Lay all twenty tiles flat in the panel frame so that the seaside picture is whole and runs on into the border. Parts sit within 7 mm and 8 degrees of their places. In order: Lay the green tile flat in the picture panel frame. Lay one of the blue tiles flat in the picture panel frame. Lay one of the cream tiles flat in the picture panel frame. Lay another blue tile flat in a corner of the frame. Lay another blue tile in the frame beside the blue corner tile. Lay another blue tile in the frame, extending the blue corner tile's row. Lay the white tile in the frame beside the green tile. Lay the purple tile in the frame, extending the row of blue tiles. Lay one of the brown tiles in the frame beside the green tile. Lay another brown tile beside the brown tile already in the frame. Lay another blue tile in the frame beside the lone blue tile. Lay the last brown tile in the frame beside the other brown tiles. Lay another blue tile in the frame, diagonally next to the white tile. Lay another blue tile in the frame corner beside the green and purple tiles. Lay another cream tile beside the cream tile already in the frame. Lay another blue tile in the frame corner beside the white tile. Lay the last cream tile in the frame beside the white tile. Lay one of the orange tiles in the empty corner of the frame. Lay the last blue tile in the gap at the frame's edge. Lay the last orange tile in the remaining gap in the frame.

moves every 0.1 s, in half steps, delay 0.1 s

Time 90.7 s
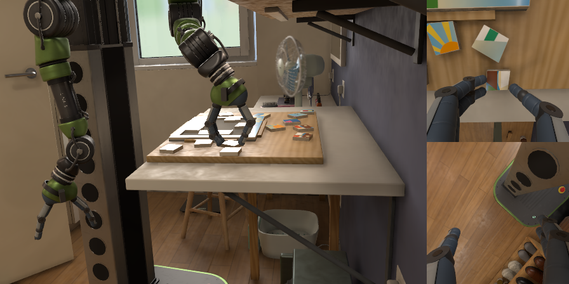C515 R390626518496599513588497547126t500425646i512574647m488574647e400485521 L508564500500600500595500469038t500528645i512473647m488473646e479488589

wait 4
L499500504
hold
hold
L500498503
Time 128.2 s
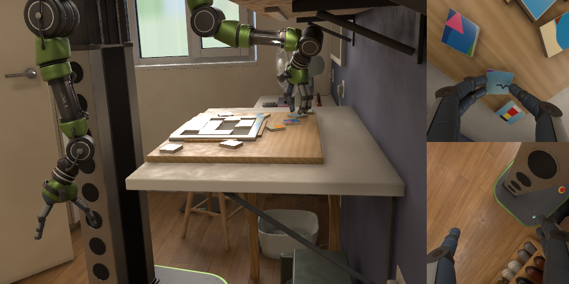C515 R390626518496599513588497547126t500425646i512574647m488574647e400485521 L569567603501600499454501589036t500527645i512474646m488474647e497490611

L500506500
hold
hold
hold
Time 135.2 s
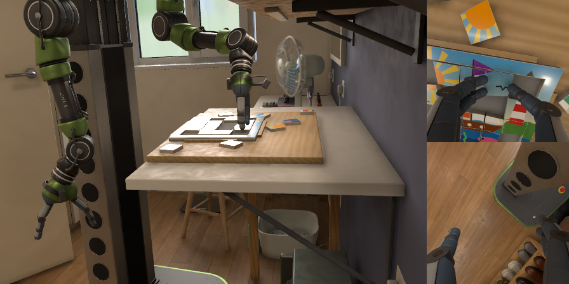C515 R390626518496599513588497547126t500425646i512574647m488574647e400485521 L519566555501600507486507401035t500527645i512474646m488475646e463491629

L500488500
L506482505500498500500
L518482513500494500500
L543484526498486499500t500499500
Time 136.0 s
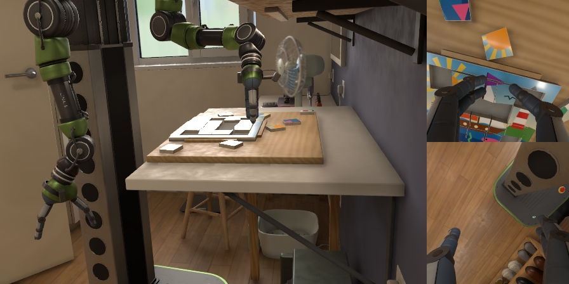C515 R390626518496599513588497547126t500425646i512574647m488574647e400485521 L529562561500600505497505400038t500528645i512473646m488473647e462491626

L645512589494466498500
L621516577496474499500
L593516558498482499500
L557512535498488499500
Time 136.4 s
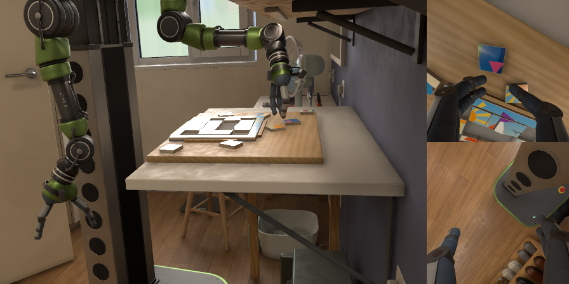C515 R390626518496599513588497547126t500425646i512574647m488574647e400485521 L553563575499600501516501401038t500528645i512473646m488473647e470493619

L528506519
hold
L502500501501500498500
hold
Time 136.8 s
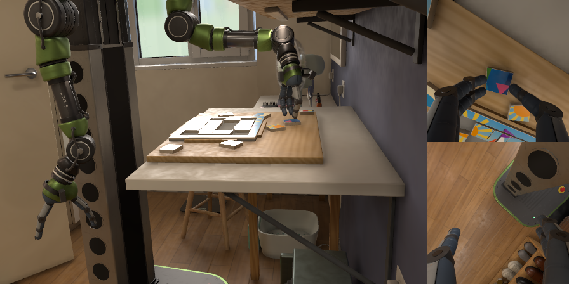C515 R390626518496599513588497547126t500425646i512574647m488574647e400485521 L560564580499600500522501402038t500528645i512473646m488473647e474493617

hold
hold
hold
L500508500
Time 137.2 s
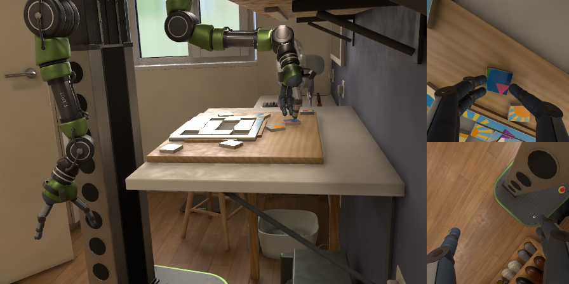C515 R390626518496599513588497547126t500425646i512574647m488574647e400485521 L560565580500600501521501402038t500528645i512473646m488473647e474493617

L500514500
L498518499
L498518499
hold
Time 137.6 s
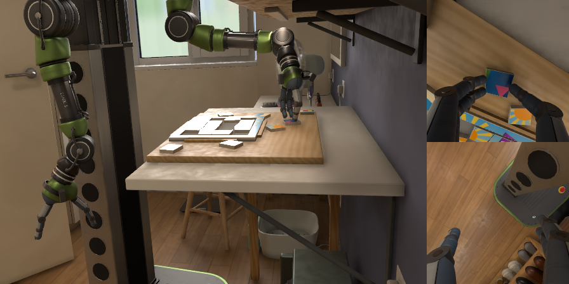C515 R390626518496599513588497547126t500425646i512574647m488574647e400485521 L560567580500600501521501402038t500528645i512473646m488473647e475493617

L499506502
hold
hold
Lt500496500i500505500m500505500
L500500500
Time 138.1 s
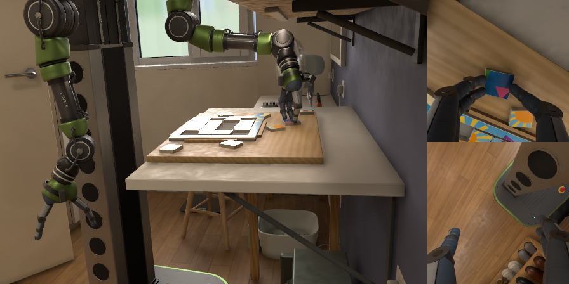C515 R390626518496599513588497547126t500425646i512574647m488574647e400485521 L560568580500600501521501402036t500527645i512474646m488474647e475493617

Lt500496500m500505500
Lt500497499m500503499
Lt500489496i500509497m500509497
Lt500482493i500514495m500514495
L500494500t500483494
L500480500i500514496
L494468498500504500500m500514496
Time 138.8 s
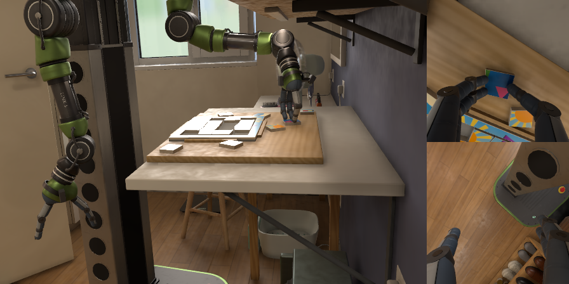C515 R390626518496599513588497547126t500425646i512574647m488574647e400485521 L560568580500600501521501402032t500525645i512476647m488476647e475493617

L484462494500508500500
L459468486500520500500
L431476476500536500500
L399486464503554500500
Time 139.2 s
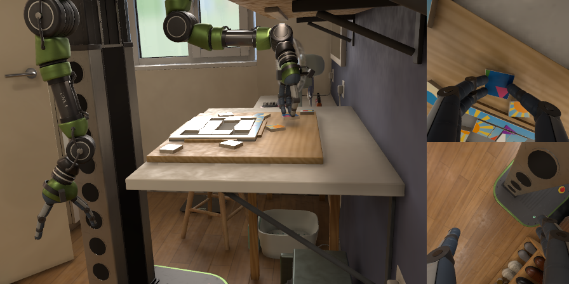C515 R390626518496599513588497547126t500425646i512574647m488574647e400485521 L558562579500600501517501401032t500524645i512476647m488476647e472493618

L377492453503568500500
L363496449503580500500
L358498448502586501500
L357498449502590501500
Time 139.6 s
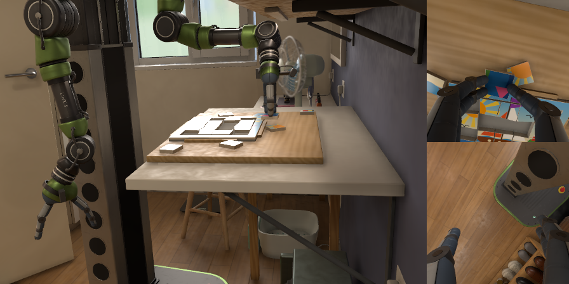C515 R390626518496599513588497547126t500425646i512574647m488574647e400485521 L536561571501600503476503403032t500524645i512476647m488476647e462492623

L360500449502592501500
L364498450502594501500
L366500451503596500500
L368500451501598498500
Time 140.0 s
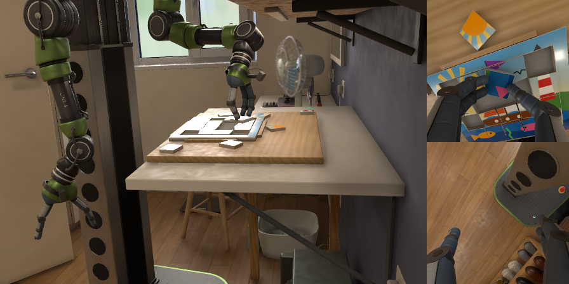C515 R390626518496599513588497547126t500425646i512574647m488574647e400485521 L516560563503600504435505424032t500524645i512476647m488476647e460491629

L367502452500598500500
L371502454500596500500
L382504457500588500500
L402506464500574500500
